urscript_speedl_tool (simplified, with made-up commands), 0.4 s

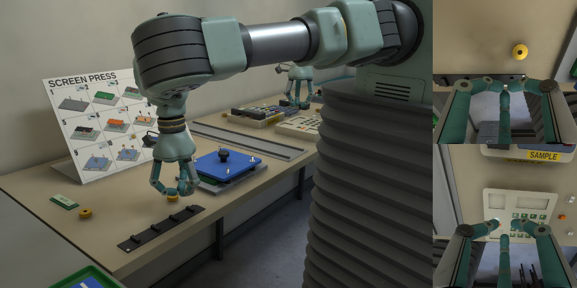R 306 309 1319, 0 100 0, 92 0 40, 25, tips 0 -20 147, 18 10 147, -18 10 146. L -83 383 728, 7 100 -6, 19 5 98, 9, tips 0 14 132, 10 -5 132, -11 -7 133. Base. Camera 1229, 0 34 94, 100 0 0

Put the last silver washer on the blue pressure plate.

right: speedl(in_tool([0.000, 0.000, 0.000, 0.00, 0.00, 0.00]), a=5)
right: rq_move(210)
right: set_thumb([0.000, 0.000, 0.000])
right: set_index([0.000, 0.000, 0.000])
right: set_middle([0.000, 0.000, 0.000])
left: speedl(in_tool([-0.099, 0.148, -0.081, -0.06, 0.09, 0.00]), a=5)
left: rq_move(255)
left: set_thumb([0.000, 0.000, 0.000])
left: set_index([0.001, -0.002, 0.001])
left: set_middle([0.000, 0.000, 0.000])
set_base([0.000, 0.000, 0.000])
